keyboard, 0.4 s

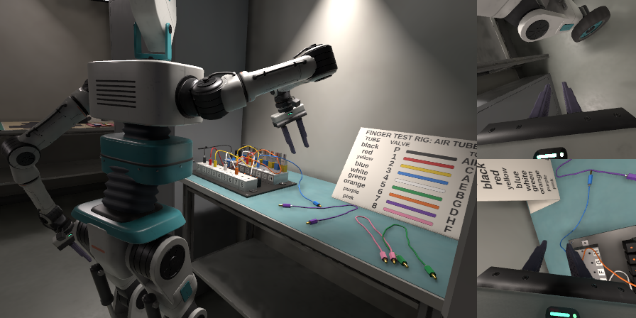R 260 188 1134, 42 90 12, -88 44 -21, 50. L -587 694 1090, 42 85 32, -71 52 -47, 30. Base. Camera 1207, 1 21 98, 100 -5 0

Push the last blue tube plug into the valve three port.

R> d14 f8 s24 k14 q8 j6
